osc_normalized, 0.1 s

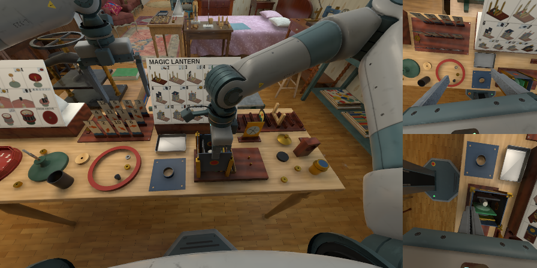R 398 -74 182, 0 1 -100, 100 -5 0, 2. L 583 219 309, 0 0 -100, 18 -98 0, 128. Base. Camera 133 -6 607, 65 -5 -76, -8 -100 0

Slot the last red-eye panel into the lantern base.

[-0.001, -0.001, -0.048, 0.000, 0.000, 0.000, 0.99, 0.000, 0.000, 0.000, 0.000, 0.000, 0.000, -1.00, 0.000, 0.000, 0.000]
